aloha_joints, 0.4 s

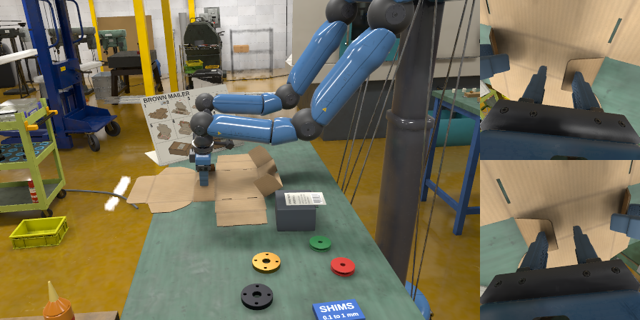R joints -9 28 69 17 -91 10, 609 -66 64, 5 31 -95, -2 95 31, 44. L joints -10 28 69 17 -91 10, 609 61 64, 5 -30 -95, 1 95 -30, 44. Torso joints 762. Base. Camera 521 1251 616, -3 -92 -38, -100 5 -4
[-0.166, 0.493, 1.204, 0.296, -1.587, 0.181, 0.47, -0.156, 0.491, 1.206, 0.299, -1.591, 0.171, 0.47, 0.762, 0.000, 0.000, 0.000]

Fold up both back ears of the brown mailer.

[-0.177, 0.497, 1.101, 0.301, -1.486, 0.162, 0.47, -0.169, 0.497, 1.104, 0.303, -1.493, 0.153, 0.47, 0.762, 0.000, 0.000, 0.000]
